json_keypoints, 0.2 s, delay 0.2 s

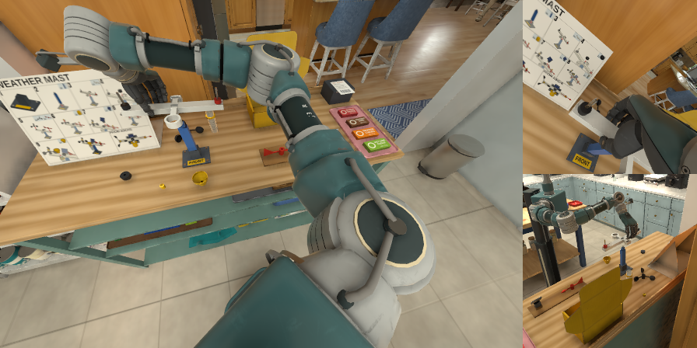R 661 -127 239, -2 0 -100, 86 -51 -2, 25, tips 15 27 124, 21 66 125, 4 66 125, -12 66 122, -28 63 109. Base. Head -44 56. Camera 106 -52 559, 40 -38 -83, -69 -73 0
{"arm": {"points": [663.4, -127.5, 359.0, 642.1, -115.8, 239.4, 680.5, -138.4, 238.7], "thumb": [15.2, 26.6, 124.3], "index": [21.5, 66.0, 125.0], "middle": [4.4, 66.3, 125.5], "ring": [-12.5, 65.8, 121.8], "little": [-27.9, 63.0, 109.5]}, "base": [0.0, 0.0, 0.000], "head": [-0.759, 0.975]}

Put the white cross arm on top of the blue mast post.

{"arm": {"points": [665.7, -126.0, 327.2, 650.1, -116.2, 207.7, 676.2, -130.7, 206.8], "thumb": [14.9, 51.7, 116.3], "index": [20.8, 53.1, 121.1], "middle": [4.3, 60.0, 123.1], "ring": [-12.1, 60.9, 120.1], "little": [-27.8, 62.9, 109.5]}, "base": [0.1, 0.0, 0.000], "head": [-0.757, 0.975]}
